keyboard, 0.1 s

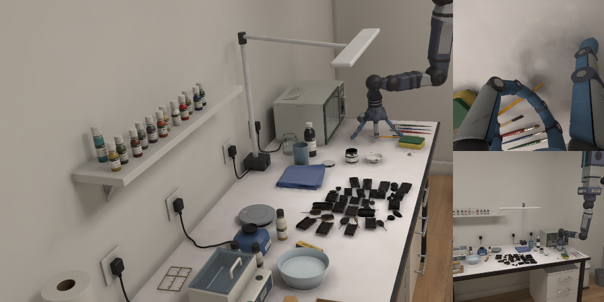R 547 964 2197, 2 100 -1, 21 0 98, 0, tips 0 -6 131, 104 0 138, 0 7 131, -105 0 137. Base. Camera 1731, -5 40 92, 99 13 0

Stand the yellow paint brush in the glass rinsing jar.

> r6 s1 index -1 0 0 ring 1 0 1
